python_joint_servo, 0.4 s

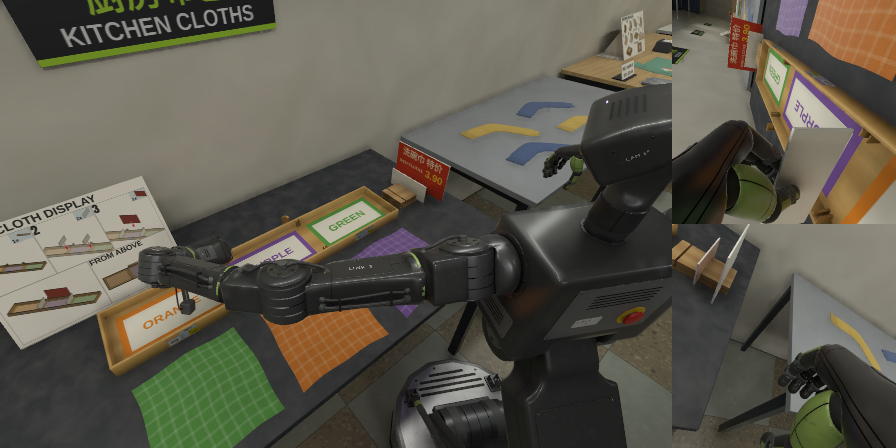R joints 102 79 -81 132 -100 76 -136, 396 -269 205, 0 1 -100, 98 19 0, 51, tips 14 14 124, 21 80 125, 4 80 125, -12 81 122, -27 83 110. L joints 59 93 -76 36 158 -84 -146, 320 729 112, 58 19 -80, -36 93 -4, 0, tips 16 -38 124, 22 -52 126, 4 -51 125, -12 -49 122, -28 -49 109. Torso joints 351. Base. Camera -306 500 764, 74 -11 -66, -16 -99 -2
right.servo_j([1.773, 1.384, -1.422, 2.302, -1.739, 1.319, -2.377])
right.gripper.move(0.051)
right.move_thumb(0.014, 0.014, 0.124)
right.move_index(0.021, 0.080, 0.125)
right.move_middle(0.004, 0.080, 0.125)
right.move_ring(-0.012, 0.081, 0.122)
right.move_little(-0.027, 0.083, 0.110)
left.servo_j([1.029, 1.626, -1.327, 0.631, 2.750, -1.470, -2.551])
left.gripper.move(0.000)
left.move_thumb(0.016, -0.038, 0.124)
left.move_index(0.022, -0.052, 0.126)
left.move_middle(0.004, -0.051, 0.125)
left.move_ring(-0.012, -0.049, 0.122)
left.move_little(-0.028, -0.049, 0.109)
torso.move(0.351)
base.move(0.000, 0.000, 0.000)

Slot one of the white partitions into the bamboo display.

right.move_thumb(0.015, 0.014, 0.124)
right.move_index(0.021, 0.081, 0.125)
right.move_middle(0.004, 0.081, 0.125)
left.servo_j([1.010, 1.655, -1.373, 0.705, 2.805, -1.390, -2.620])
left.move_thumb(0.015, -0.055, 0.118)
left.move_index(0.020, -0.040, 0.121)
left.move_middle(0.004, -0.048, 0.123)
left.move_ring(-0.012, -0.047, 0.121)
